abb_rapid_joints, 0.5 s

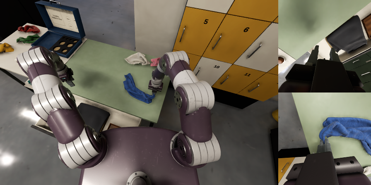R joints -10 53 32 72 0 22 -157, 482 -114 200, 1 0 -100, 24 97 1, 4. L joints 32 59 8 67 1 46 -103, 501 463 315, 1 0 -100, -94 -34 -1, 40. Torso joints 839. Base. Head 0 60. Camera 11 2 1025, 50 0 -87, 0 -100 0
T_ROB_R: MoveAbsJ [-9.9,53.4,32.0,72.3,0.4,21.6,-156.5], vmax, fine, tool0;
T_ROB_R: g_MoveTo 3.7;
T_ROB_L: MoveAbsJ [32.2,58.6,8.3,66.8,0.9,45.7,-103.0], vmax, fine, tool0;
T_ROB_L: g_MoveTo 39.7;
Set_torso [838.6];
Set_base [0.0,0.0,0.0];
Set_head [-0.1,60.0];

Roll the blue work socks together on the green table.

T_ROB_R: MoveAbsJ [-9.3,54.1,32.1,72.0,-0.4,21.3,-158.0], vmax, fine, tool0;
T_ROB_R: g_MoveTo 0.0;
Set_base [-0.1,0.0,0.0];
